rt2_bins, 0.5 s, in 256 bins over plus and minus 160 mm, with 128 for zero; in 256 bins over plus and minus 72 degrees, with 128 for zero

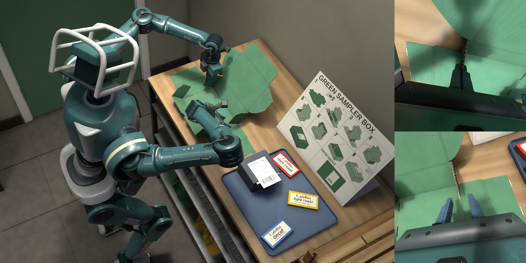R 481 -101 62, 66 0 -75, -2 -100 -1, 36. L 534 128 64, -4 0 -100, -2 -100 0, 2. Base. Camera -161 -985 1490, 30 51 -81, 88 -47 3

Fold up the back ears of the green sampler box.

0 125 127 112 128 128 128 186 109 128 115 127 86 128 255 128 128 128
